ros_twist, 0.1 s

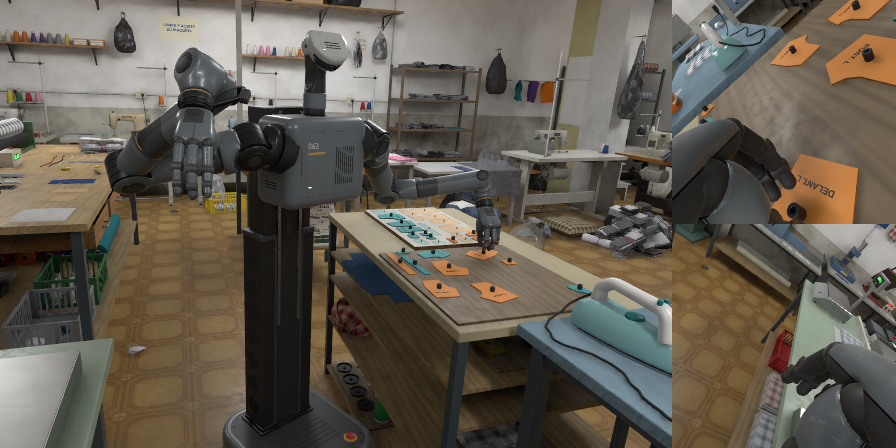R 331 -490 399, 0 0 -100, 82 -57 0, 96, tips 17 -13 122, 29 106 123, 6 107 125, -18 107 121. L 271 619 45, 0 -1 -100, -85 53 -1, 27, tips 17 -25 124, 26 -69 124, 6 -68 124, -13 -40 66. Base. Camera 1131 -904 583, -70 65 -28, 67 74 4

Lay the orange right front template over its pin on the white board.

right_twist: {linear: {x: 0.000, y: 0.000, z: 0.000}, angular: {x: 0.00, y: 0.00, z: 0.00}}
right_gripper: {position: 0.096}
right_thumb: {thumb_x: 0.000, thumb_y: 0.000, thumb_z: 0.000}
right_index: {index_x: 0.000, index_y: 0.000, index_z: 0.000}
right_middle: {middle_x: 0.000, middle_y: 0.000, middle_z: 0.000}
right_ring: {ring_x: 0.000, ring_y: 0.000, ring_z: 0.000}
left_twist: {linear: {x: 0.004, y: 0.003, z: -0.020}, angular: {x: 0.00, y: 0.00, z: 0.00}}
left_gripper: {position: 0.027}
left_thumb: {thumb_x: 0.000, thumb_y: -0.015, thumb_z: 0.000}
left_index: {index_x: 0.002, index_y: 0.015, index_z: -0.002}
left_middle: {middle_x: 0.000, middle_y: 0.010, middle_z: 0.000}
left_ring: {ring_x: 0.000, ring_y: 0.000, ring_z: 0.000}
cmd_vel: {linear: {x: 0.000, y: 0.000}, angular: {z: 0.00}}
